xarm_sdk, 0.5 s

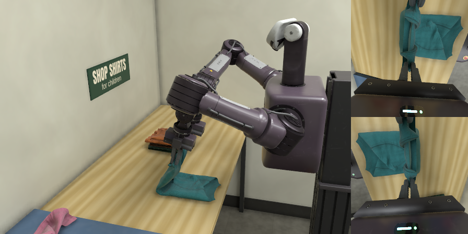R 455 -68 937, 25 0 -97, 97 1 25, 5. L 456 72 938, 25 0 -97, -97 0 -25, 8. Base. Camera 61 1153 1539, 31 -88 -35, -95 -32 -4
right.set_servo_cartesian([454.6, -67.9, 936.8, 165.8, 0.1, 90.8])
right.set_gripper_position(36)
left.set_servo_cartesian([455.6, 72.1, 937.7, -165.5, 0.1, -89.9])
left.set_gripper_position(58)
base.move(0.0, 0.0, 0.0)

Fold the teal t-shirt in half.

right.set_servo_cartesian([414.1, -67.2, 910.3, 162.3, -0.1, 90.7])
right.set_gripper_position(17)
left.set_servo_cartesian([415.5, 72.7, 911.1, -162.0, -0.1, -90.0])
left.set_gripper_position(62)
